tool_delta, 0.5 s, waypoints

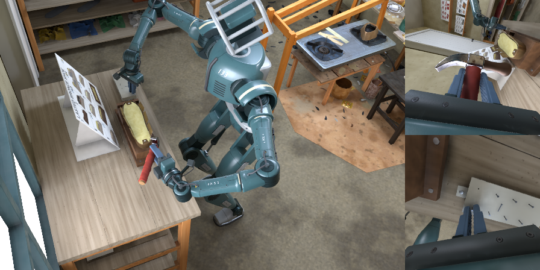R -252 1436 1463, -4 100 -2, -80 -2 59, 6. L -102 1225 934, -55 1 84, 1 100 -1, 30. Base. Camera 1476, 5 77 64, 100 -7 0

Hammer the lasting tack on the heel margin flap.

R500500494500500500494 L500499500500500500470 B500500500
